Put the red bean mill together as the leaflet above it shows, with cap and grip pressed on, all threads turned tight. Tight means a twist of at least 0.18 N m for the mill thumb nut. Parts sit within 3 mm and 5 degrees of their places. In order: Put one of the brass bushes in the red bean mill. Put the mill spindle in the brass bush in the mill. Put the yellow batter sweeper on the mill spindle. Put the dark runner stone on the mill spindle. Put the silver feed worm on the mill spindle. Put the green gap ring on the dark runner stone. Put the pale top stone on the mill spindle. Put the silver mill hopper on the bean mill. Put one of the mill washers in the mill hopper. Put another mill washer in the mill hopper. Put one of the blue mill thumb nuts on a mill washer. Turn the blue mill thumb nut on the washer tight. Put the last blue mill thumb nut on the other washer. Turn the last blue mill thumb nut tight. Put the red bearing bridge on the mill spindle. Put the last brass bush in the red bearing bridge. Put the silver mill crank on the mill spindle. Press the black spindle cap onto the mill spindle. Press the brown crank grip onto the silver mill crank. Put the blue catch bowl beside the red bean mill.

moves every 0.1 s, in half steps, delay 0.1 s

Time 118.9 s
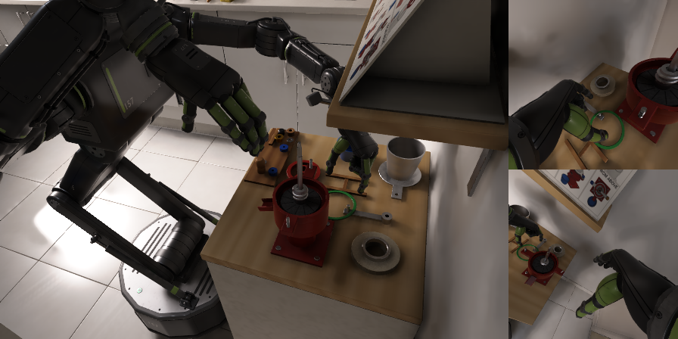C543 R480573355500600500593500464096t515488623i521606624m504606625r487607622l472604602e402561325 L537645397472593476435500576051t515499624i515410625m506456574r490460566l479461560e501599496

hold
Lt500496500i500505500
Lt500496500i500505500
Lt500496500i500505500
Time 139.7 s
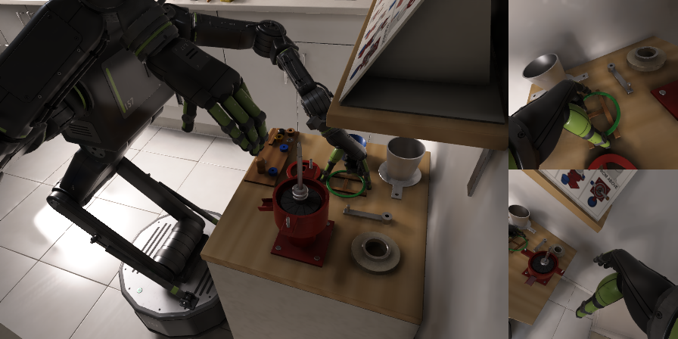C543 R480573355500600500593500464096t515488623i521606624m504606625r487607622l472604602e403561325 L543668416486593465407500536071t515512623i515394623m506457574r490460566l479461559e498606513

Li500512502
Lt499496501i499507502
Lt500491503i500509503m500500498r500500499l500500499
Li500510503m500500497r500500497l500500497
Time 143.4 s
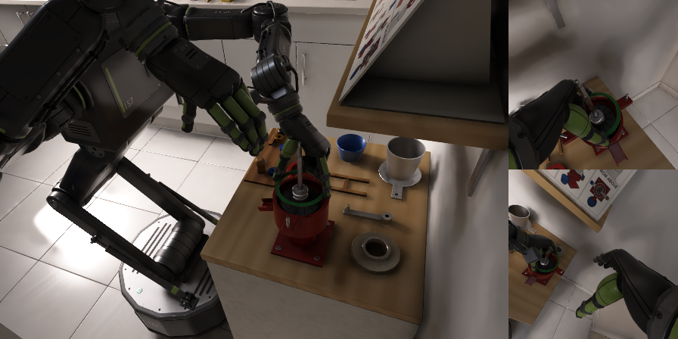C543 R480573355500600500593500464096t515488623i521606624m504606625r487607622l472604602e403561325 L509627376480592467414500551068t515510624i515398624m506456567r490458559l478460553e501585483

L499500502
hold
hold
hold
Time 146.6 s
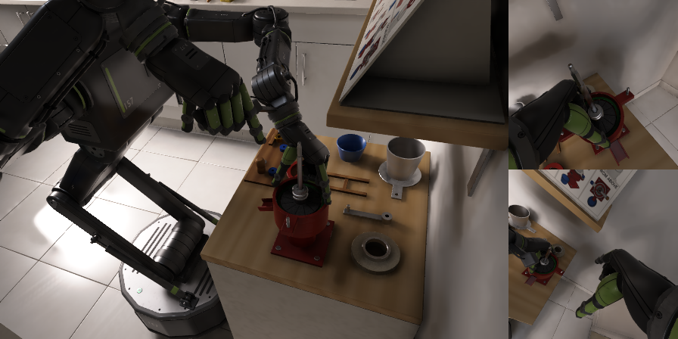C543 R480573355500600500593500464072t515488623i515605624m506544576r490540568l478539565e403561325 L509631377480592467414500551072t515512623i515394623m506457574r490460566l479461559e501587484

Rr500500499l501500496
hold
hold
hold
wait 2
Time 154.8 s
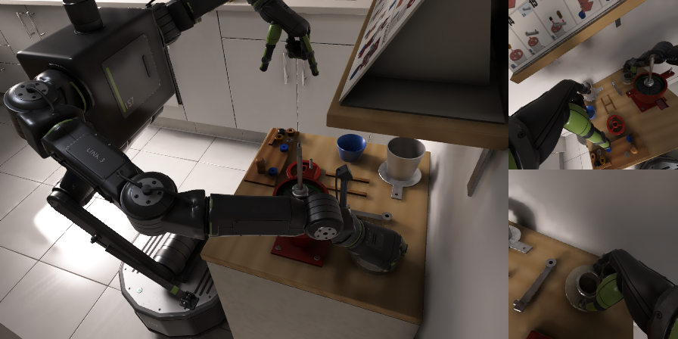C543 R549663362515592536593499464049t516503624i515590625m506544575r490540566l479539560e444607353 L508591431493598483407500537072t515512623i515394623m506457574r490460566l479461559e496562523

Rt499506500i499494500
hold
Ri500494500
Rt499506500i500494500
Ri500495500
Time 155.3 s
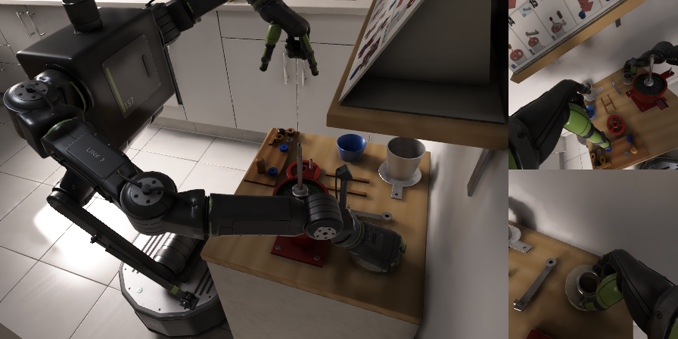C543 R549663362514592536593500464044t516505624i515584625m506544575r490540566l479539560e444607353 L508590431493598483407500537072t515512623i515394623m506457574r490460566l479461559e496562523

Rt499505500i500495500
Rt499505500i500495500
Rt499505500i500499500
Rt499505500
Rt500506500i501495500m500500499r500500499l500500499
Rt500512500i501488499m500500497r500500497l501500497
Rt500517499i502483498
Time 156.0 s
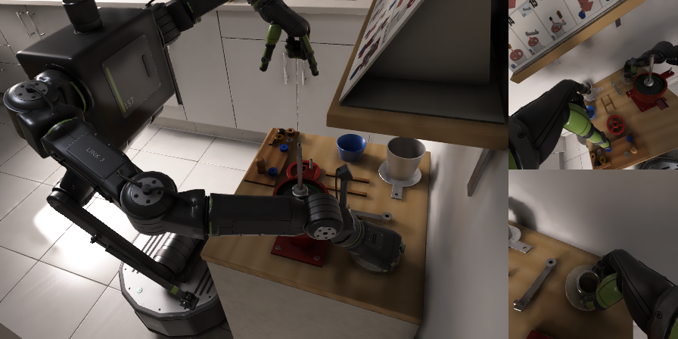C543 R549663362514592536593500464037t516509624i515579625m506544575r490540566l479539560e444607353 L508591431493598483407500537072t515512623i515394623m506457574r490460566l479461559e496562523

Rm500500497r500500497l501501497
Rt500518498i502483497m500500497r500500497l501501497
Rm500500497r500500497
Rm500500497r500500497l500500498
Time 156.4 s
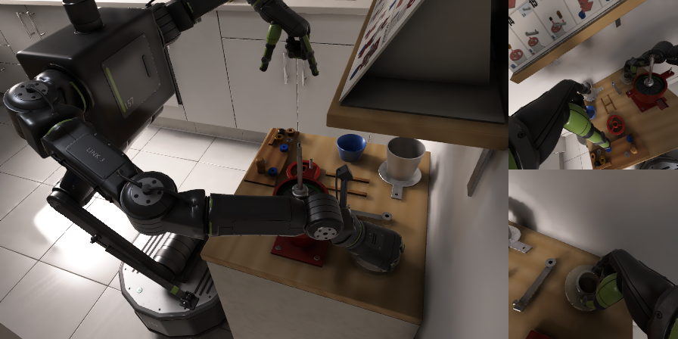C543 R549663362514592536593500464036t516510625i515577625m506544571r490540562l479540556e444607353 L508591431493598483407500537072t515512623i515394623m506457574r490460566l479461559e496562523

hold
Rm500500497r500500497l500500498
hold
Rm500500497r500501498l500501498
hold
Rm500501497r499501499
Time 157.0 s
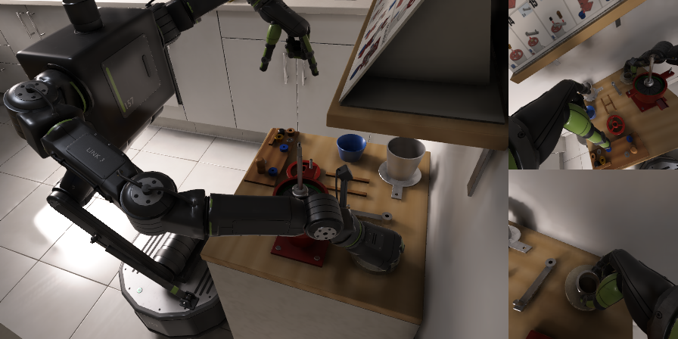C543 R549663362514592536593500464035t516510624i515577625m506544565r490541558l479540552e444607353 L508591431493598483407500537072t515512623i515394623m506457574r490460566l479461559e496562523

hold
Rr500501499l500501499
hold
hold
Rr499501499
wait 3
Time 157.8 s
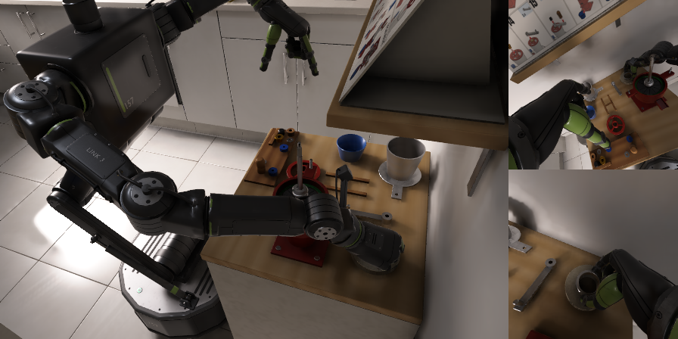C543 R549663362514592536593500464036t516510624i515577625m506545563r489542556l478542551e444607353 L508591431493598483407500537072t515512623i515394623m506457574r490460566l479461559e496562523

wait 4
R498470503
R496438505
R493404512
R483388523
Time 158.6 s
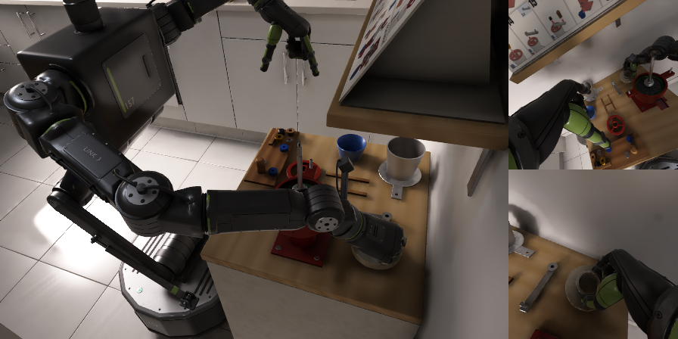C543 R549655363514592536593500464036t515510624i515578625m506545563r489542556l478542551e443604351 L509591431493598483407500537072t515512623i515394623m506457574r490460566l479461559e496562523

R476386532500502500500 L496496502
R471392540
R465400548t502517498i501483497r500501500
R461404551
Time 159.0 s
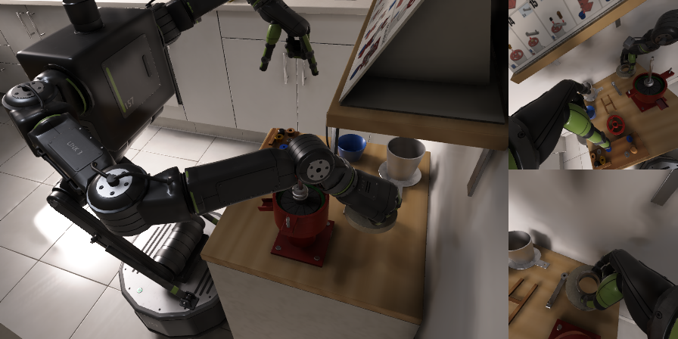C543 R544633370515592536593499463036t515510624i515577625m506545563r489542556l478542551e440593344 L508590431493598483407500537072t515512623i515394623m506457574r490460566l479461559e496562523

R458406551501500498500
R452406552
R449410552502500501500
R446410550
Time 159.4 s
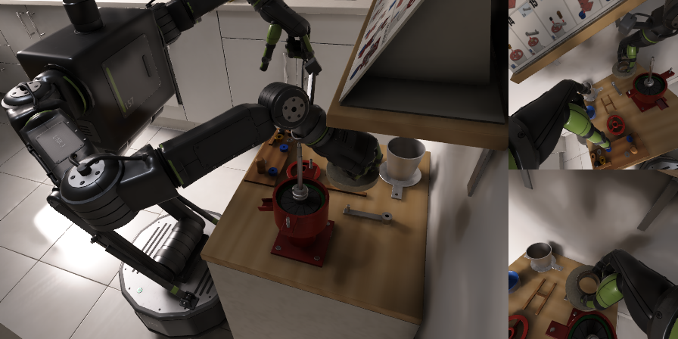C543 R534614381515592536593499463036t515510624i514577625m506545563r490543556l478542551e436584339 L508590431493598483407500537072t515512623i515394623m506457574r490460566l479461559e496562523

R444410546502500501500
R441412541
R440416525
R444426506500500500500
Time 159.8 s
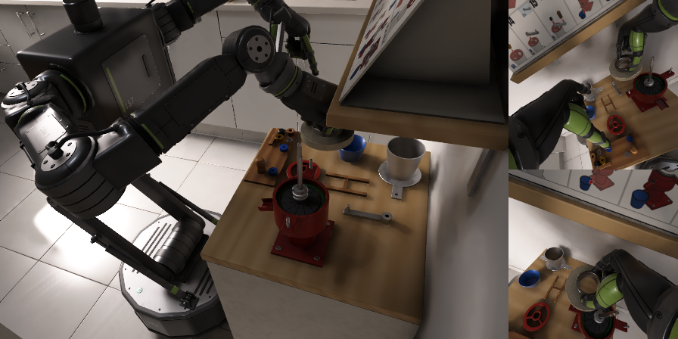C543 R522596390515592536593499463036t515510624i514577625m506545563r490543556l478542551e433575338 L508590431493598483407500537072t515512623i515394623m506457574r490460566l479461559e496562523

R450442476
R457460454
R467480436502498501500
R476498435500496500500
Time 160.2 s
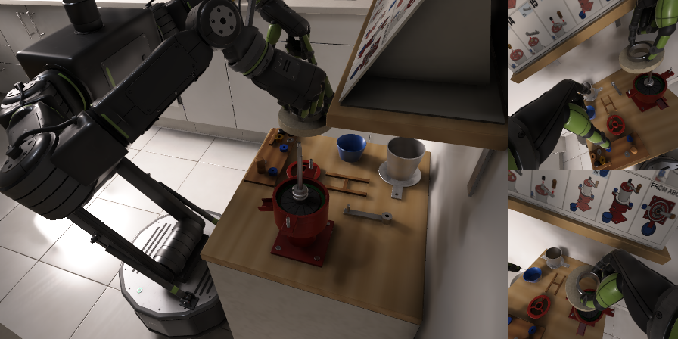C543 R512585384515592536593499462036t515510624i514577625m506545563r490543556l478542551e426570333 L508590431493598483407500537072t515512623i515394623m506457574r490460566l479461559e496562523

R486524455e468514479
R493550482500498500500
R498578499
R499598502
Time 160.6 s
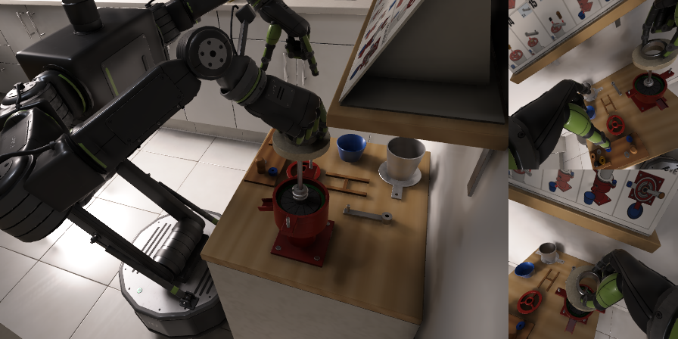C543 R510593376515592536593499464036t515510624i514577625m506545563r490543556l478542551e419573328 L508590431493598483407500537072t515512623i515394623m506457574r490460566l479461559e496562523

R499610502
R498604499500500500500
R497584500
R496556502
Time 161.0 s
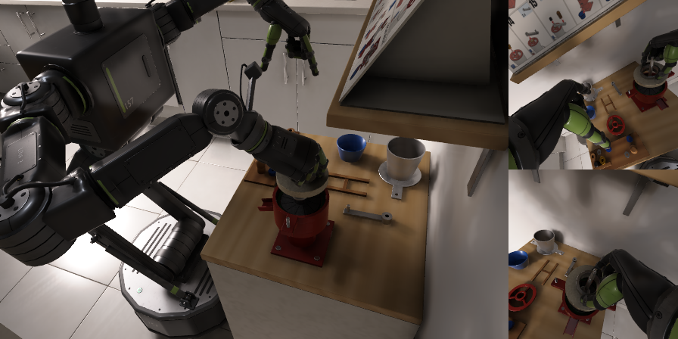C543 R510616376514592536593500464036t515510624i514577625m506545563r490543556l478542551e417584326 L508590431493598483407500537072t515512623i515394623m506457574r490460566l479461559e496562523

R496530502
R497510500
hold
hold
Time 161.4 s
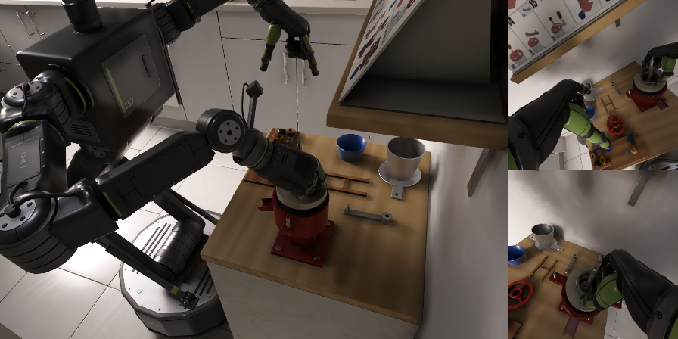C543 R510622376515592536593499464036t515510624i514577625m506545563r490543556l478542551e416588326 L508590431493598483407500537072t515512623i515394623m506457574r490460566l479461559e496562523

hold
hold
hold
hold
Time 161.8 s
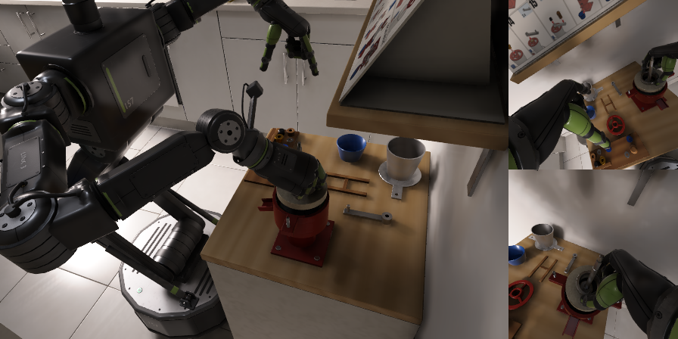C543 R510622376515592536593499464036t515510624i514577625m506545563r490543556l478542551e416588326 L508590431493598483407500537072t515512623i515394623m506457574r490460566l479461559e496562523

hold
hold
hold
R499496502
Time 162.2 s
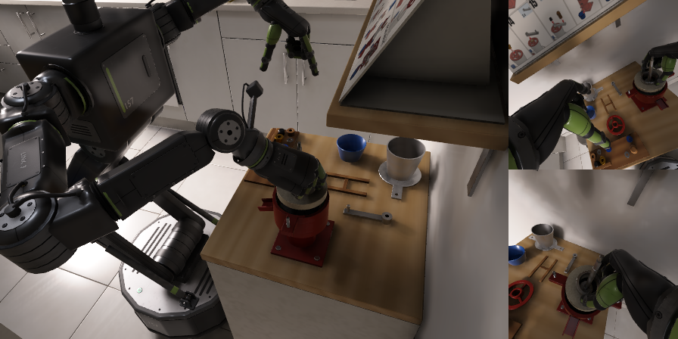C543 R510622376515592536593499464036t515510624i514577625m506545563r490543556l478542551e416588326 L508590431493598483407500537072t515512623i515394623m506457574r490460566l479461559e496562523

hold
hold
hold
hold
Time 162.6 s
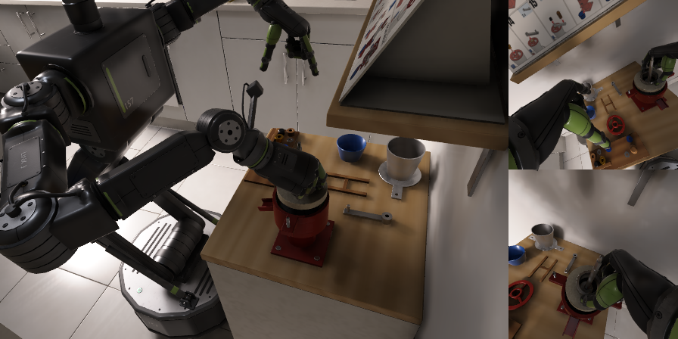C543 R510622376515592536593499464036t515510624i514577625m506545563r490543556l478542551e416588326 L508590431493598483407500537072t515512623i515394623m506457574r490460566l479461559e496562523

hold
hold
hold
hold
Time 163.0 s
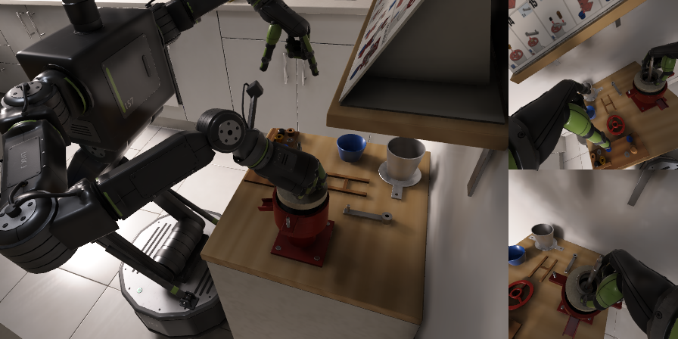C543 R510622376515592536593499464036t515510624i514577625m506545563r490543556l478542551e416588326 L508590431493598483407500537072t515512623i515394623m506457574r490460566l479461559e496562523

hold
hold
hold
hold
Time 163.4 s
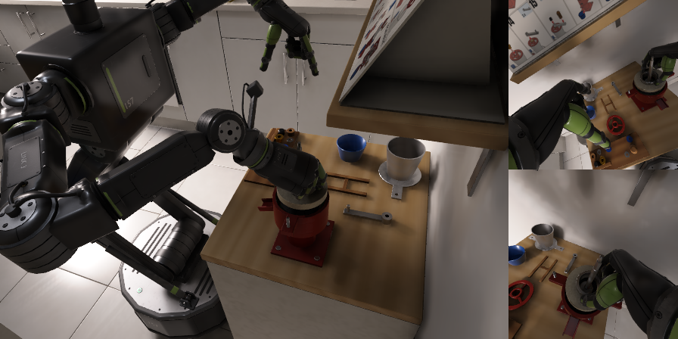C543 R510622376515592536593499464036t515510624i514577625m506545563r490543556l478542551e416588326 L508590431493598483407500537072t515512623i515394623m506457574r490460566l479461559e496562523

hold
hold
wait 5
R496506502502500501500
R495516504502500504500
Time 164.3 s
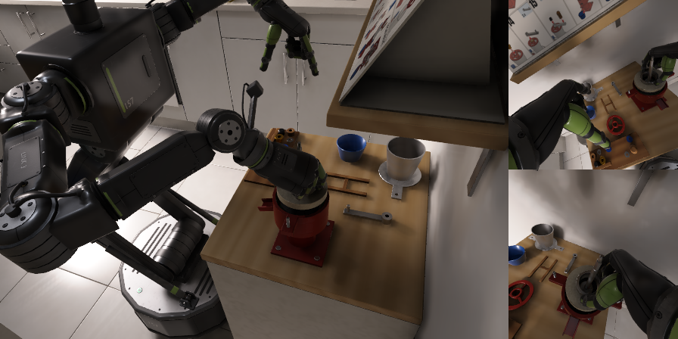C543 R510622376515592536593499464036t515510624i514577625m506545563r490543556l478542551e416588326 L508590431493598483407500537072t515512623i515394623m506457574r490460566l479461559e496562523

R495520504
R498516503
hold
hold
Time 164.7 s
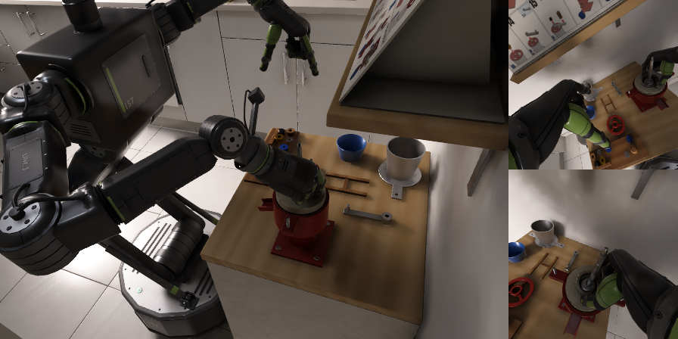C543 R510627376513592537593501464036t515510624i514577625m506545563r490543556l478542551e416590326 L508590431493598483407500537072t515512623i515394623m506457574r490460566l479461559e496562523

hold
R497502500
R497510500
R499512502
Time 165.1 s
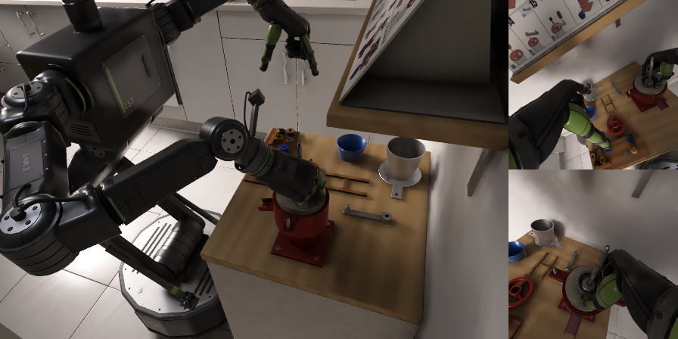C543 R510627376513592537593501464036t515510624i514577625m506545563r490543556l478542551e416590326 L508590431493598483407500537072t515512623i515394623m506457574r490460566l479461559e496562523

R499510502t502513499i502487498
Rt500504500i500496500
Rt500499500i500501500
Rt500497500i500503500
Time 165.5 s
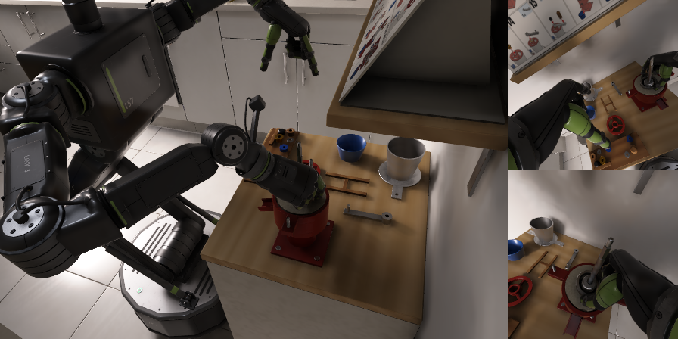C543 R510630376513592537593501464036t515510624i514578625m506545563r490543556l478542551e416591326 L508590431493598483407500537072t515512623i515394623m506457574r490460566l479461559e496562523

Rt500495500i500505500
Rt500493500i500511500m500499505r500498503l500499504
R499500502t500497500i501511500m500499506r500499503l500499503
Rt500501500i501509499m500500506r500498507l501498506
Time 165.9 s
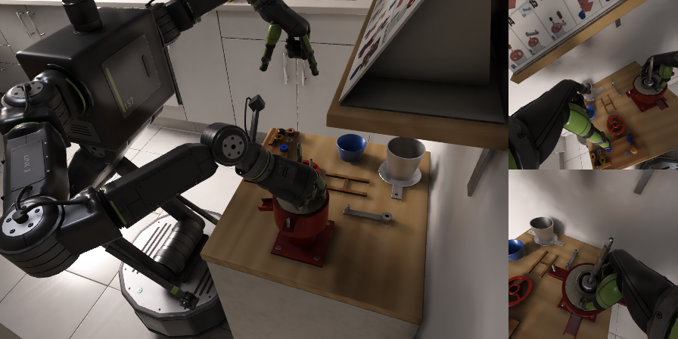C543 R510630376513592537593501464047t515503624i514586626m506544565r490542558l478541553e416591326 L508590431493598483407500537072t515512623i515394623m506457574r490460566l479461559e496562523

Rt500502500m500500506r500500504l500500503
R497496500m500500505r500500504l500500503
R497494500i500497501r500500502l500500502
R499494502i500496501m500500502r500500502
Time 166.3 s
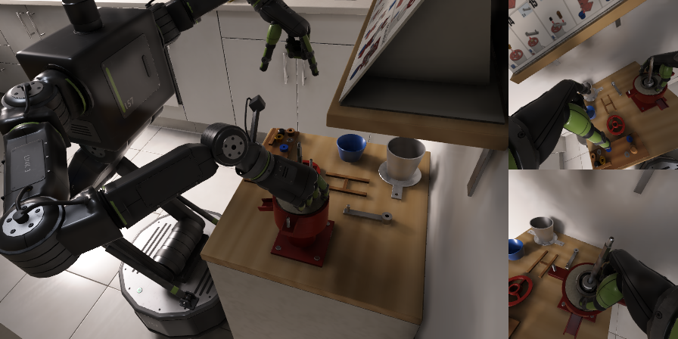C543 R510630376513592537593502464048t515505624i515592625m506544573r490541563l478540557e416591326 L508590431493598483407500537072t515512623i515394623m506457574r490460566l479461559e496562523

hold
Rr500499501l501500501
Rr500499501
hold
Rr500500501l500499501
hold
hold
R499498502
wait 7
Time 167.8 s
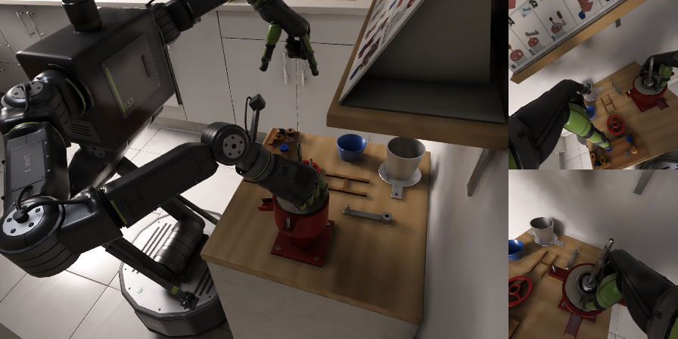C543 R510630377513592537593501464046t515505624i515589626m506544574r490540566l478539560e416591326 L508590431493598483407500537072t515512623i515394623m506457574r490460566l479461559e496562523

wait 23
Li502500501m499500507
Li505500501m499494526
Li507500501m499469545
Li504500500m502445541
Li501503501m504448524
